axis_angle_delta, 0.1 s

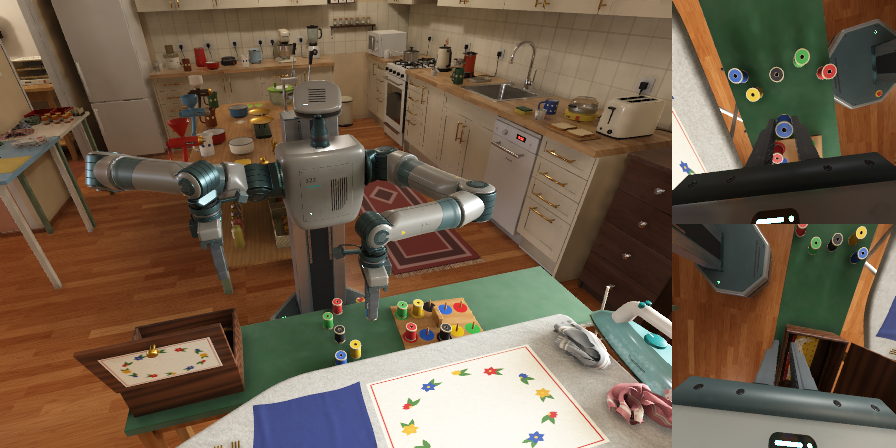R 455 -368 1035, 0 1 -100, 100 1 0, 20. L 573 -4 902, 0 0 -100, -99 13 0, 29. Base. Camera 1237 -273 1633, -81 22 -54, 28 96 -3

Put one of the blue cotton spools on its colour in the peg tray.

right position: 0.0 0.0 0.0
left position: 1.3 3.8 0.0; gripper: 2.5
base: 0.0 0.0 0.0
